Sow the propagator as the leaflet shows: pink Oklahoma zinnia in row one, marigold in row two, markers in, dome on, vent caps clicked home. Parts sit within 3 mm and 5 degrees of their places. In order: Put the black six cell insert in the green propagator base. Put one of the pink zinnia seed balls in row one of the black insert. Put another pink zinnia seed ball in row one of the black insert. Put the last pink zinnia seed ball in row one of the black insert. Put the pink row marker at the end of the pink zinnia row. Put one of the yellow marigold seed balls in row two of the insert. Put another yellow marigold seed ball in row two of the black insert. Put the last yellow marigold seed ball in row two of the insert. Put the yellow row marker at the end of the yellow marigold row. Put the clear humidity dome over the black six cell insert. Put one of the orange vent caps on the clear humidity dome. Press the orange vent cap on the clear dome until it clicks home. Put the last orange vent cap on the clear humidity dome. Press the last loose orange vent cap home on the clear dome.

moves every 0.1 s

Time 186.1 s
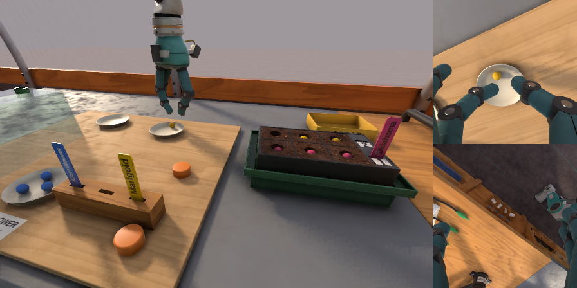C528 R628496202500600500411500454126t500425646i512574647m488574647e608463134 L475536362500600500575500434041t500516646i512431647m488486647e418464315 E518529

L492512504500497500500
L498510500
hold
hold
hold
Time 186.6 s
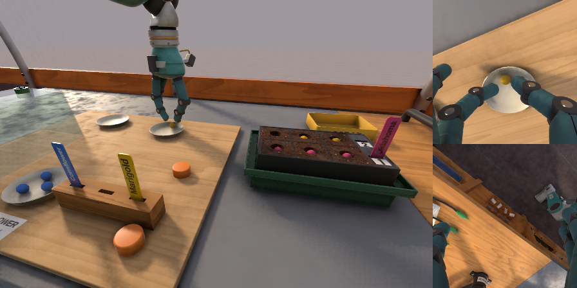C528 R628496202500600500411500454126t500425646i512574647m488574647e608463134 L473540363500600500577500436041t500516646i512431647m488486647e418466315 E518529

L500503499e501497500
L500505498
L501506498501500500500
L500507498
L500506498
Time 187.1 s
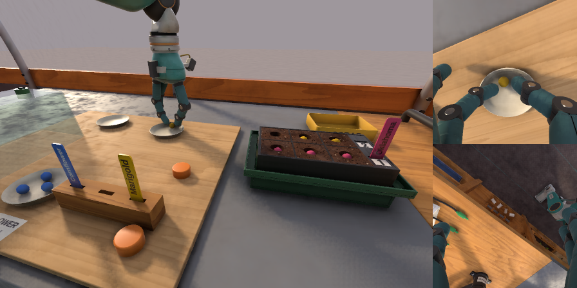C528 R628496202500600500411500454126t500425646i512574647m488574647e608463134 L473543362500600501577500436041t500516646i512431647m488486647e418466314 E518529

L500505499
L500504500
hold
L500500500
Lt500499500
L500499500500501500500
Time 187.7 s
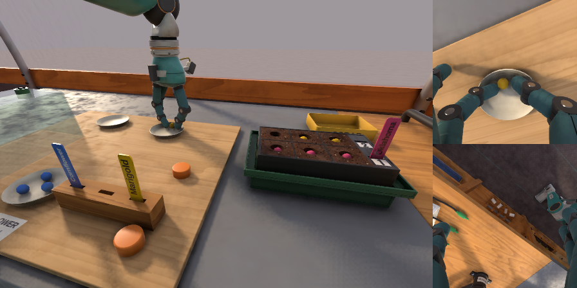C528 R628496202500600500411500454126t500425646i512574647m488574647e608463134 L473544362500600501577500436040t500516646i512431647m488486647e418467314 E518529

L500495500500504500500
L501490500500509500500
L500490500500514500500
L499503500500497500500
hold
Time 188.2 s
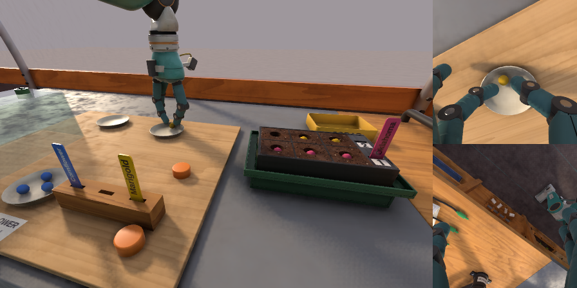C528 R628496202500600500411500454126t500425646i512574647m488574647e608463134 L473543361500600501574500432040t500515645i512431647m488486647e417466314 E518529

Lt500501500
hold
hold
L500497499500505500500
L500493499500511500500
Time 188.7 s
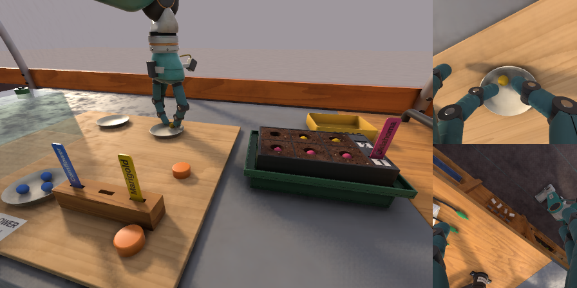C528 R628496202500600500411500454126t500425646i512574647m488574647e608463134 L473542361500600501572500431040t500516646i512431647m488486647e417466314 E518529

L500492499500515500500
L500495499500517500500
L500496500500518500500
L500495500499518500500
L501495500499518500500
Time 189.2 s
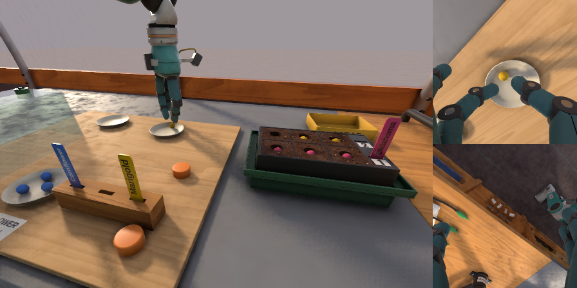C528 R628496202500600500411500454126t500425646i512574647m488574647e608463134 L473539361500600500544500410040t500516646i512431647m488486647e416465314 E518529

L501495499500518500500
L501495499500518500500
L501495499500518500500
L501496498500518500500
L502497497500518500500
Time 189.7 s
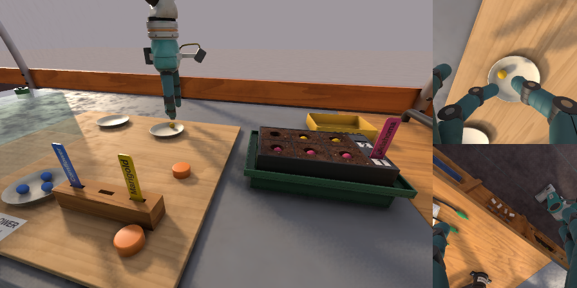C528 R628496202500600500411500454126t500425646i512574647m488574647e608463134 L473536360500600500512500401040t500516646i512431647m488486647e416464314 E518529

L502497497500517500500
L502498498500518500500
L501501499500518500500
L501504499500518500500
L501505500500518501500
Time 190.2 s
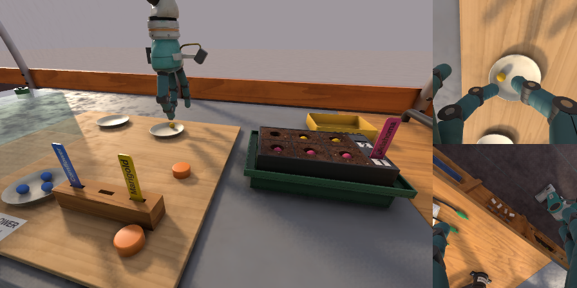C528 R628496202500600500411500454126t500425646i512574647m488574647e608463134 L474537359500600500478500402040t500516646i512431647m488486647e416464314 E518529

L501505500500517501500
L500507499500511500500
L500508499500505500500
L500505500500502500500
hold
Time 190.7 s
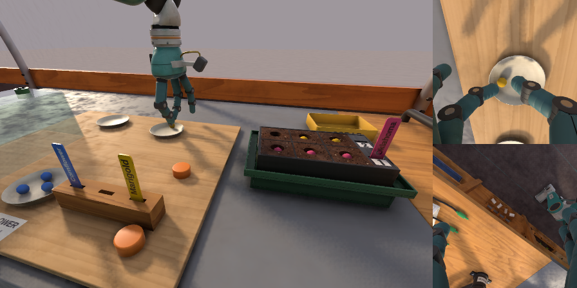C528 R628496202500600500411500454126t500425646i512574647m488574647e608463134 L474540359500600500464500407040t500516646i512431647m488486647e417466314 E518529

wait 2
L500502500
L500504501
L500506501
L500505500
L500504499
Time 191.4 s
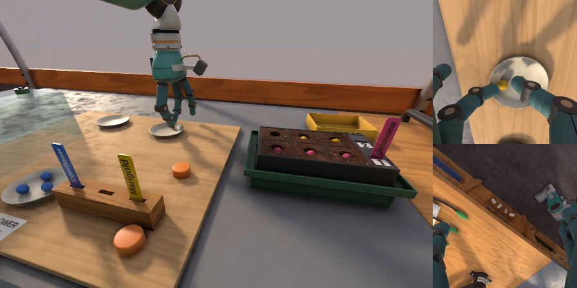C528 R628496202500600500411500454126t500425646i512574647m488574647e608463134 L474542360500600500464500407040t500516646i512431647m488486647e417467314 E518529

hold
L499500497
L498500495
L497500494
L497500495e496495499
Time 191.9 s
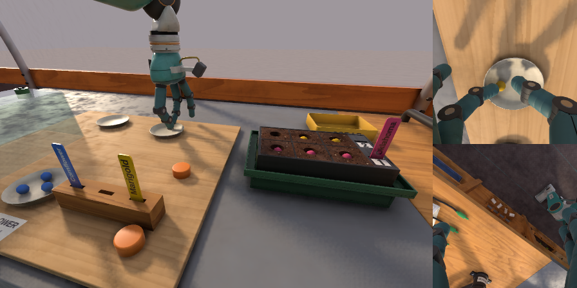C528 R628496202500600500411500454126t500425646i512574647m488574647e608463134 L474542358500600500464500407040t500516646i512431647m488486647e416467314 E518529

L498500497
L500499499
L501497501
L501494502
L501495501
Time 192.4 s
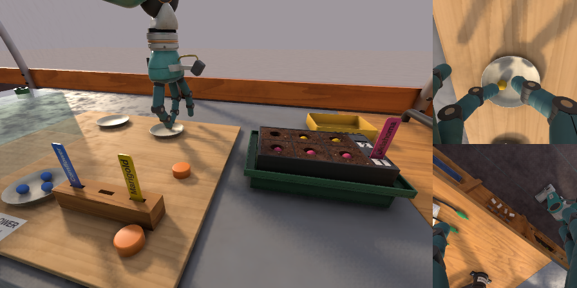C528 R628496202500600500411500454126t500425646i512574647m488574647e608463134 L473541357500600500464500407040t500516646i512431647m488486647e415465314 E518529

hold
hold
hold
L500495500500496500500
L500491500500492500500
L500491500500487500500
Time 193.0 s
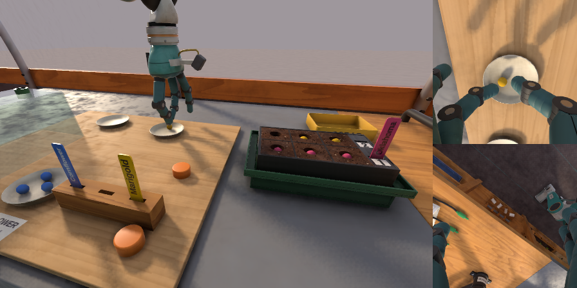C528 R628496202500600500411500454126t500425646i512574647m488574647e608463134 L474538357500600500469500405040t500516646i512431647m488486647e415464314 E518529

L499494501499484500500
L498496502499482500500
L497497503500482500500
L497498504500482500500
L498500504500482500500
